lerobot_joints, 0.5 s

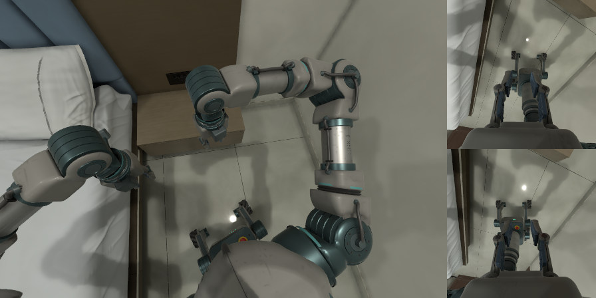R joints 128 36 -80 113 112 -102 79, 452 -108 890, -1 1 -100, 3 -100 -1, 36. L joints 131 37 -84 114 113 -100 81, 450 116 888, 0 -1 -100, 2 -100 1, 36. Torso joints 113. Base. Camera 255 -26 1370, 31 -18 -93, -51 -86 0
{"right_j1.pos": 127.7, "right_j2.pos": 36.0, "right_j3.pos": -79.6, "right_j4.pos": 112.9, "right_j5.pos": 112.0, "right_j6.pos": -102.4, "right_j7.pos": 79.3, "right_grip.pos": 38, "left_j1.pos": 131.1, "left_j2.pos": 37.3, "left_j3.pos": -83.6, "left_j4.pos": 114.1, "left_j5.pos": 113.3, "left_j6.pos": -99.6, "left_j7.pos": 81.2, "left_grip.pos": 37, "t1.pos": 112.8, "forward.pos": 0.0, "left.pos": 0.0, "turn_left.pos": 0.0}

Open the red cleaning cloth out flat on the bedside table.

{"right_j1.pos": 127.7, "right_j2.pos": 35.9, "right_j3.pos": -79.6, "right_j4.pos": 112.9, "right_j5.pos": 112.1, "right_j6.pos": -102.4, "right_j7.pos": 79.4, "right_grip.pos": 38, "left_j1.pos": 131.1, "left_j2.pos": 37.4, "left_j3.pos": -83.6, "left_j4.pos": 114.2, "left_j5.pos": 113.3, "left_j6.pos": -99.6, "left_j7.pos": 81.2, "left_grip.pos": 37, "t1.pos": 112.9, "forward.pos": 152.7, "left.pos": -29.6, "turn_left.pos": -9.5}
